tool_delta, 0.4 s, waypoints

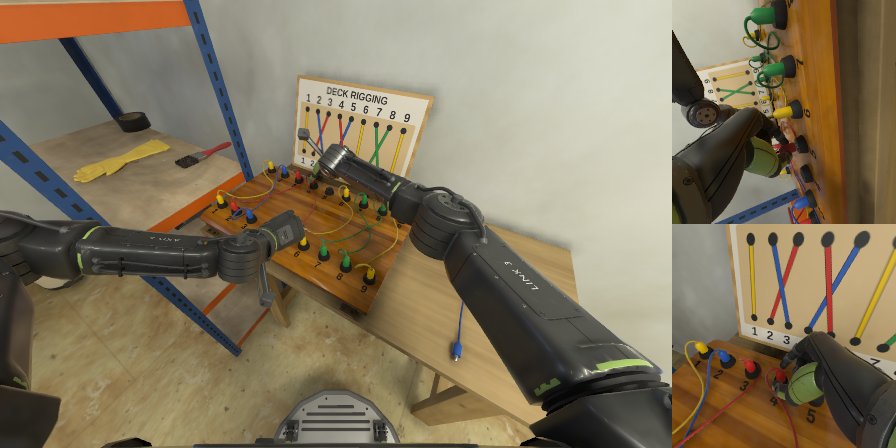R -74 428 635, -55 79 27, 44 0 90, 11, tips 15 28 124, 15 66 125, 7 43 74, -10 40 66, -21 39 60. L -140 436 399, -39 57 72, -89 -3 -45, 0, tips 13 -39 122, 15 -62 125, 7 -45 63, -10 -43 55, -22 -42 51. Base. Head 0 46. Camera 522, 0 72 70, 100 0 0

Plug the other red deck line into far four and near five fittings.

R500502502500500500493t500505500i500495500m500500500r500500499l500500500 L509508509497502502500t507469483i507538480m500500501r500500500l501501501 B500500500
